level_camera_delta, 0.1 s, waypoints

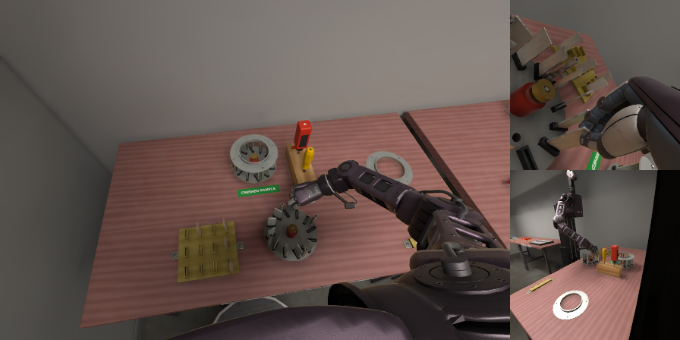R 124 695 325, -33 93 15, -88 -25 -40, 0, tips 13 33 104, 21 42 105, 6 45 105, -8 36 47, -18 35 43. Base. Head -14 56. Camera 797, 0 83 55, 100 0 0

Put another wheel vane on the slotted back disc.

R500500502500500501501t503514494i497493497m499494497r500500500l501499501 B500500499
